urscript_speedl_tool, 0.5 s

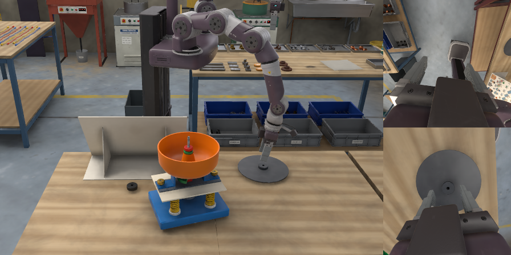R 315 834 1429, -18 98 2, 10 0 100, 62. L 429 434 2059, 0 100 0, -22 0 -97, 94. Base. Camera 914, 1 45 89, 100 -2 0

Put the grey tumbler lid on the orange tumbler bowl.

speedl(in_tool([-0.005, 0.002, 0.012, 0.00, 0.01, -0.02]), a=5) # right
rq_move(87) # right
speedl(in_tool([-0.001, 0.000, 0.000, 0.00, 0.00, 0.00]), a=5) # left
rq_move(0) # left
set_base([0.000, 0.000, 0.000])
